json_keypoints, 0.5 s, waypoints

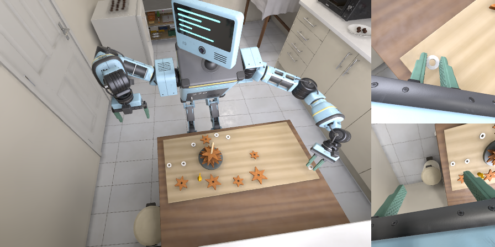R 392 -407 1153, 0 0 -100, 0 100 0, 110. L 639 464 824, 38 -48 -79, -78 -63 0, 24. Base. Camera 899 -219 1769, -57 4 -82, 14 99 -5
{"right": {"points": [391.7, -406.7, 1272.8, 391.9, -471.8, 1152.8, 391.8, -341.8, 1152.8]}, "left": {"points": [593.4, 521.8, 918.8, 621.9, 450.3, 824.1, 656.6, 478.2, 824.0]}, "base": [0.0, 0.0, 0.000]}

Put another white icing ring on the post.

{"right": {"points": [391.8, -406.9, 1272.2, 391.9, -471.9, 1152.2, 391.9, -341.9, 1152.2]}, "left": {"points": [553.1, 374.1, 1013.3, 575.5, 300.7, 918.6, 610.9, 324.5, 918.2]}}
